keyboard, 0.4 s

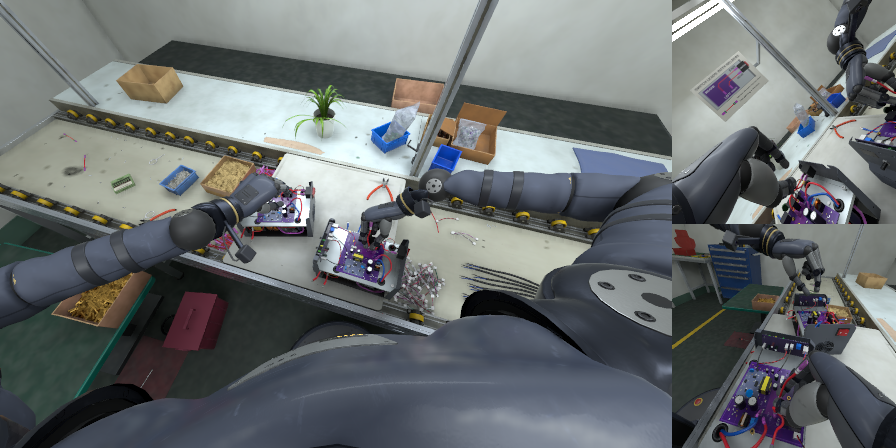R 89 549 256, -16 85 -50, -92 5 38, 0, tips 15 37 124, 16 53 126, 6 45 63, -10 43 56, -22 42 51. L -135 461 344, 26 84 48, -58 54 -62, 5, tips 15 -32 124, 15 -61 125, 6 -43 74, -10 -40 66, -21 -39 60. Base. Head -13 60. Camera 730, 0 86 51, 100 0 0

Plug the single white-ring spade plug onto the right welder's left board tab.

R> a1 f1 s1 i1
